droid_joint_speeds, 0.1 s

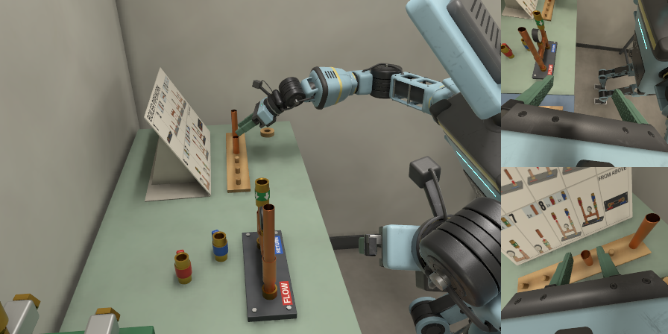R joints 110 73 -78 90 -121 43 36, 671 -520 104, 79 -9 -61, -12 -99 -1, 44. L joints 104 64 -28 104 133 -102 141, 417 288 309, -8 -74 -66, -99 10 0, 110. Torso joints 305. Base. Camera 620 707 698, 2 -86 -52, -100 0 -3

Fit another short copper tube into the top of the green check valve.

[-0.18, -0.17, -0.03, -0.26, -0.10, -0.23, 0.02, 0.60, 0.01, -0.02, -0.01, -0.01, -0.01, 0.00, 0.00, 0.00, 0.000, 0.000, 0.000, 0.00]
